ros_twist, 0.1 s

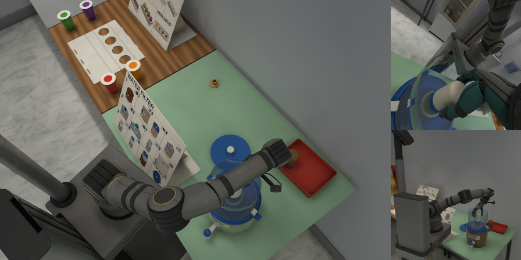R 312 -276 248, 0 1 -100, -74 67 1, 60, tips 13 3 104, 18 75 105, 4 76 106. Base. Camera 26 -453 1199, 33 37 -87, 65 -75 -7

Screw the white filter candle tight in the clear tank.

twist: {linear: {x: 0.002, y: 0.001, z: 0.003}, angular: {x: 0.00, y: 0.00, z: 0.25}}
gripper: {position: 0.061}
thumb: {thumb_x: 0.000, thumb_y: 0.000, thumb_z: 0.000}
index: {index_x: 0.000, index_y: 0.000, index_z: 0.000}
middle: {middle_x: 0.000, middle_y: 0.000, middle_z: 0.000}
cmd_vel: {linear: {x: 0.000, y: 0.000}, angular: {z: 0.00}}
